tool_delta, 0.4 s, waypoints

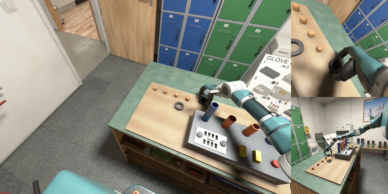R 347 620 473, 0 100 0, -11 0 99, 67, tips 15 6 124, 23 88 125, 7 88 125, -10 40 66, -21 39 60. Base. Camera 663, 0 79 62, 100 0 0

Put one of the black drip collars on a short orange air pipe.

R499500516500500500488t500507500i500494500m500494500r500500500l499501499 B500500500
